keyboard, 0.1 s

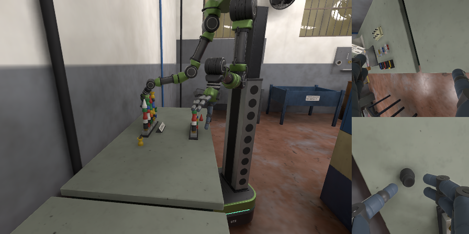R -245 396 1495, 14 99 -3, 96 -14 -23, 38, tips 0 -28 145, 12 28 147, -12 28 147. L 108 219 703, -41 70 -59, 40 72 57, 126, tips 0 75 145, 12 -74 147, -12 -74 147. Base. Camera 462, 0 29 96, 100 0 0

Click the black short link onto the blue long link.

R> f8 x9
